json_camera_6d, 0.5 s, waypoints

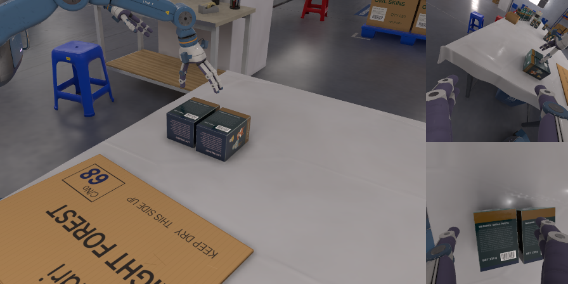R -44 -189 1292, 21 81 54, 82 16 -55, 126, tips 0 -75 146, 12 74 147, -12 74 147. L -295 -460 1592, 74 67 -2, -21 21 -96, 126, tips 0 75 145, 12 -74 147, -12 -74 147. Camera 675, 4 -85 -52
{"right": {"position": [-0.044, -0.189, 1.292], "rotation": [0.535, -0.560, 0.633, 0.819, 0.161, -0.550], "gripper": 0.126, "thumb": [0.000, -0.075, 0.146], "index": [0.012, 0.074, 0.147], "middle": [-0.012, 0.074, 0.147]}, "left": {"position": [-0.295, -0.460, 1.592], "rotation": [0.636, -0.714, -0.295, -0.209, 0.209, -0.955], "gripper": 0.126, "thumb": [0.000, 0.075, 0.145], "index": [0.012, -0.074, 0.147], "middle": [-0.012, -0.074, 0.147]}}

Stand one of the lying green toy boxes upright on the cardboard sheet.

{"right": {"position": [-0.053, -0.133, 1.328], "rotation": [0.536, -0.558, 0.633, 0.819, 0.162, -0.551], "gripper": 0.126, "thumb": [0.000, -0.075, 0.146], "index": [0.012, 0.074, 0.147], "middle": [-0.012, 0.074, 0.147]}, "left": {"position": [-0.295, -0.459, 1.593], "rotation": [0.636, -0.713, -0.295, -0.209, 0.209, -0.955], "gripper": 0.126, "thumb": [0.000, 0.075, 0.145], "index": [0.012, -0.074, 0.147], "middle": [-0.012, -0.074, 0.147]}}
